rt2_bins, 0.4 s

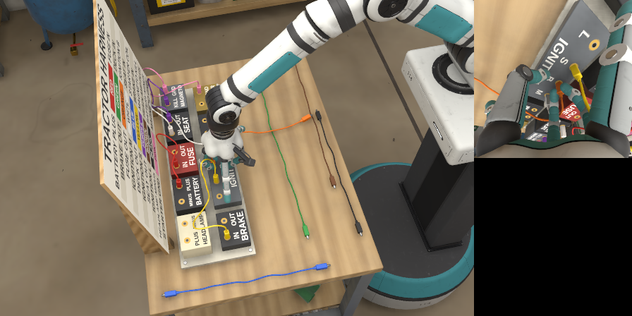R 696 32 64, 9 -3 -100, 93 -34 9, 28, tips 0 -22 147, 112 -36 130, 11 19 146, -11 20 147, -112 -37 130. Base. Camera 731 747 1171, -6 -55 -84, -98 18 -5

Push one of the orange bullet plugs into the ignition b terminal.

0 123 130 127 128 128 128 162 128 118 128 128 128 128 136 141 128 119 142 128 128 128 128 128 128 128
